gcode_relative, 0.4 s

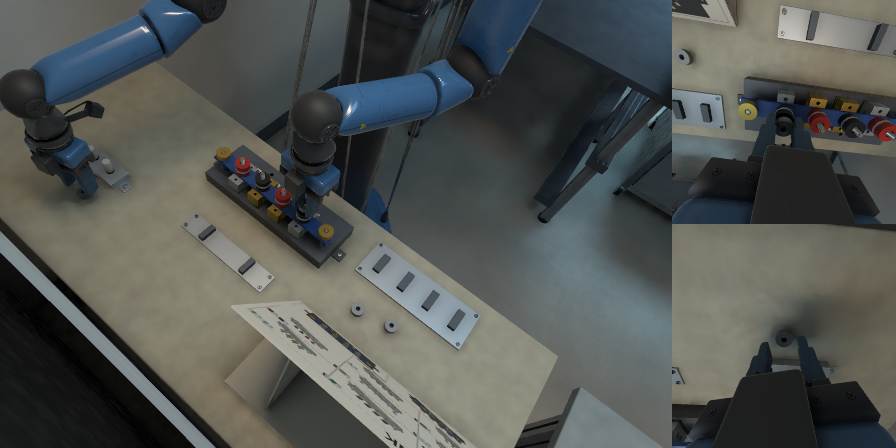R 473 -393 840, 0 0 -100, 1 -100 0, 39. L 346 37 911, 0 0 -100, -29 -96 0, 24. Base. Camera 787 203 1588, -53 -12 -84, -41 90 13

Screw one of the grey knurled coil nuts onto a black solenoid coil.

T2 G91 G1 X0.9 Y-0.1 Z-0.4 A0.0 B0.0 C-51.5 S14.6
